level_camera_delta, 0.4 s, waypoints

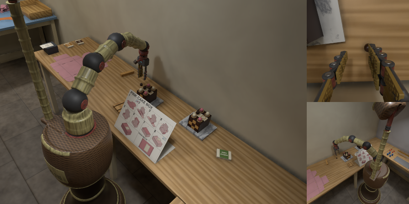R -16 1100 1606, 0 100 -1, -69 1 73, 43. Base. Camera 1222, 4 65 76, 100 -7 0

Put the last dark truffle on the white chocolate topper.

R468538515500499501500 B500500500
